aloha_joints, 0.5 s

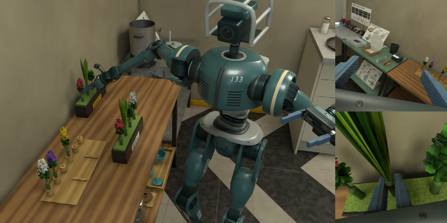R joints 101 131 -129 70 -131 0 46, 60 -857 126, 42 -74 -53, -87 -49 -1, 14. L joints -35 43 81 140 -59 62 -18, 298 339 470, 82 -56 -12, -56 -83 4, 110. Torso joints 447. Base. Camera 1188 451 1080, -69 -46 -56, -55 83 0
[-0.607, 0.758, 1.422, 2.444, -1.027, 1.073, -0.318, 1.00, 1.765, 2.294, -2.260, 1.218, -2.289, 0.004, 0.805, 0.12, 0.447, 0.000, 0.000, 0.000]

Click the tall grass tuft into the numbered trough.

[-0.607, 0.758, 1.422, 2.444, -1.027, 1.073, -0.318, 1.00, 1.820, 2.291, -2.304, 1.181, -2.294, -0.011, 0.788, 0.00, 0.447, 0.000, 0.000, 0.000]
